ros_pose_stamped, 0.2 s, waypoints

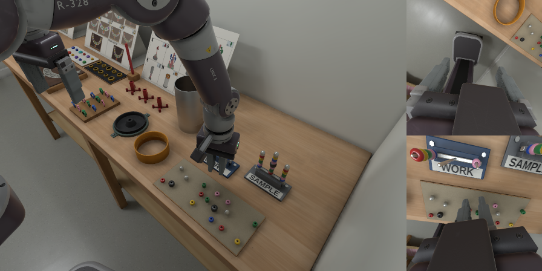R 437 -397 77, 0 0 -100, 2 -100 0, 19. L 347 -54 293, 0 0 -100, 0 -100 0, 94. Base. Camera 50 -518 592, 66 27 -70, 37 -93 -1
right_pose: {position: {x: 0.4373, y: -0.3971, z: 0.0766}, orientation: {x: 1.000, y: 0.009, z: -0.002, w: 0.002}}
right_gripper: {position: 0.0191}
left_pose: {position: {x: 0.3469, y: -0.0537, z: 0.2928}, orientation: {x: -1.000, y: 0.000, z: 0.001, w: 0.001}}
left_gripper: {position: 0.0940}
base: {forward: 0.0000, left: 0.0000, turn_left: 0.000}

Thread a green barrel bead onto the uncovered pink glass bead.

right_pose: {position: {x: 0.4085, y: -0.3968, z: 0.0702}, orientation: {x: 0.988, y: 0.152, z: 0.000, w: 0.001}}
left_pose: {position: {x: 0.3471, y: -0.0537, z: 0.2927}, orientation: {x: -1.000, y: 0.000, z: 0.000, w: 0.000}}
base: {forward: -0.0001, left: 0.0000, turn_left: 0.000}
